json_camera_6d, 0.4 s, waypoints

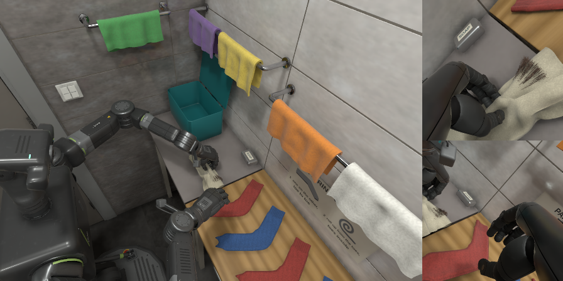R 8 222 854, 26 38 89, 56 -81 18, 35, tips 15 22 124, 21 72 125, 4 72 125, -13 73 122, -28 75 109. L -12 125 1106, -7 67 73, -95 19 -27, 11, tips 16 -35 124, 22 -62 126, 4 -59 125, -13 -55 121, -28 -56 109. Base. Camera 1755, 0 -69 -73
{"right": {"position": [0.008, 0.222, 0.854], "rotation": [-0.784, -0.455, 0.423, 0.564, -0.807, 0.177], "gripper": 0.035, "thumb": [0.015, 0.022, 0.124], "index": [0.021, 0.072, 0.125], "middle": [0.004, 0.072, 0.125], "ring": [-0.013, 0.073, 0.122], "little": [-0.028, 0.075, 0.109]}, "left": {"position": [-0.012, 0.125, 1.106], "rotation": [0.317, 0.714, -0.624, -0.946, 0.188, -0.266], "gripper": 0.011, "thumb": [0.016, -0.035, 0.124], "index": [0.022, -0.062, 0.126], "middle": [0.004, -0.059, 0.125], "ring": [-0.013, -0.055, 0.121], "little": [-0.028, -0.056, 0.109]}, "base": [0.000, 0.000, 0.000]}

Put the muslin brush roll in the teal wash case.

{"right": {"position": [0.009, 0.222, 0.855], "rotation": [-0.784, -0.455, 0.422, 0.564, -0.807, 0.177], "gripper": 0.035, "thumb": [0.015, 0.022, 0.124], "index": [0.021, 0.072, 0.125], "middle": [0.004, 0.072, 0.125], "ring": [-0.013, 0.073, 0.121], "little": [-0.028, 0.075, 0.109]}, "left": {"position": [-0.012, 0.123, 1.103], "rotation": [0.317, 0.716, -0.622, -0.945, 0.181, -0.273], "gripper": 0.000, "thumb": [0.017, -0.055, 0.117], "index": [0.020, -0.046, 0.121], "middle": [0.005, -0.055, 0.123], "ring": [-0.012, -0.054, 0.120], "little": [-0.027, -0.056, 0.109]}, "base": [0.000, 0.000, 0.000]}
